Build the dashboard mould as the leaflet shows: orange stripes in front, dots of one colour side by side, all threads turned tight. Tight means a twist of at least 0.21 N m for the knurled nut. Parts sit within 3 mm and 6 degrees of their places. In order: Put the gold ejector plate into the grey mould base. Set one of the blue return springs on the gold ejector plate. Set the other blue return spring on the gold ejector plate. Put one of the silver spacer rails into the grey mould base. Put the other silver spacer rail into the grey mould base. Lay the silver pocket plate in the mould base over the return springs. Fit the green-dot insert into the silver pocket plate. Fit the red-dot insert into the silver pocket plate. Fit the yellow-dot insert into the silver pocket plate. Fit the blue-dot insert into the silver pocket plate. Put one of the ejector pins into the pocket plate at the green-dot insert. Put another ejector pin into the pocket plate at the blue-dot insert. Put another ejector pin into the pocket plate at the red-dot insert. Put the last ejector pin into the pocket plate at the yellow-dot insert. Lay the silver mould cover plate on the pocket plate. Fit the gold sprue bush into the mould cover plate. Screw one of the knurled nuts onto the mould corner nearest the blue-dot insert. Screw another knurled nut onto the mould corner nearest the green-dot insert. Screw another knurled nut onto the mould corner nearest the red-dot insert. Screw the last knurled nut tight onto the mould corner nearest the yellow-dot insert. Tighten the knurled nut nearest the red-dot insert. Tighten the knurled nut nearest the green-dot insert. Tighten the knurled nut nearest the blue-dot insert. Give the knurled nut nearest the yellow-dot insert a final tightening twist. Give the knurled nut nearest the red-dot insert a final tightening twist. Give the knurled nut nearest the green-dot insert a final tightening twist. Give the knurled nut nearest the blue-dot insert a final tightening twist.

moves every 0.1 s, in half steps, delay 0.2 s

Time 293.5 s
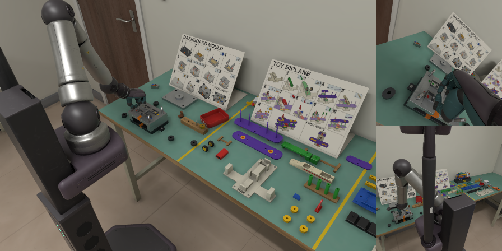C539 R425709554506600508568491572000t518536606i519553608m507544565r490542558l478541553e388578504

hold
R500500497
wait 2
R502504497
R502510497
R502516497
R502520497
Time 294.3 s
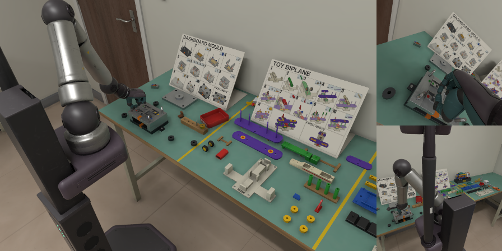C539 R425709554506600508568491572000t518536606i519553608m507544565r490542558l478541553e388578504

R501524498
R501522498
R501516498
hold
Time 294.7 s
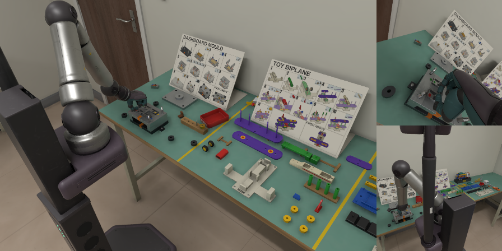C539 R426713554506600508568491572000t518536606i519553608m507544565r490542558l478541553e390581508

hold
hold
R500500497i500498499
Rt500501500i500499500
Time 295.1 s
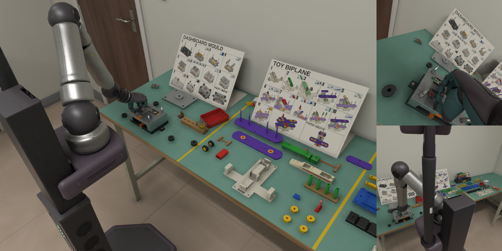C539 R426715554506600508568491572000t518536606i519553608m507544565r490542558l478541553e390582509

Rt500499500i500501500
R501494496
R504464495t500497500i500503500
R515432493t500495500i500505500
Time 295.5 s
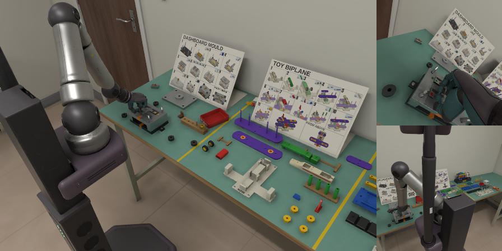C539 R426715554506600508568491572000t518535607i519554609m507544565r490542558l478541553e390582509

R551424485t500492501i499510499m500499504r500500502l500500502
R593438472t500497500m500500506l500500503
R631462460m500500506r500497504l500499503
R648478458499500502500i499501500m499500505r500498504l500500503
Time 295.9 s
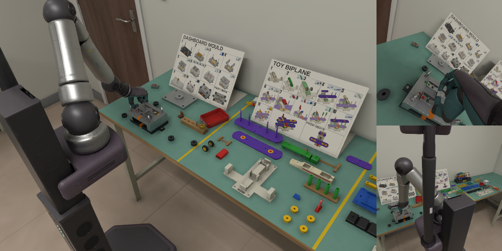C539 R430706553506600508568490572009t518529607i519561608m507543567r490542559l478541554e391576503

R656490454l500500502
R659496453m500500502r500500502
R660500452498500499500r500500502l500500501
R661504450
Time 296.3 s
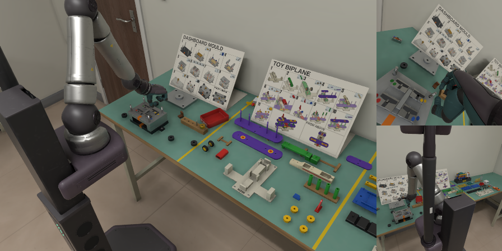C539 R454702546505600507568491572010t518529607i518564608m506543573r490540564l478540557e411571498

R660518452
R652532453r500501501
R621554460l501499501
R583564472
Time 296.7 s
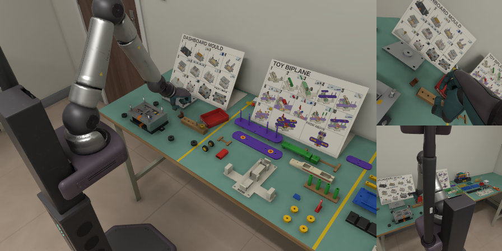C539 R481704539506600506568492573010t518529607i518564608m507543574r490540565l478540558e434573491

R543552485
Rl500499501
hold
hold
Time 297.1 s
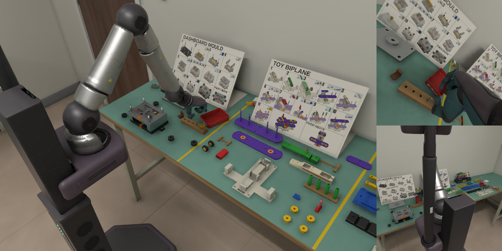C539 R495713535506600506568492573010t518529607i518564608m507543574r490540566l479539559e451581489

hold
hold
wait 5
R500518497
R500538497
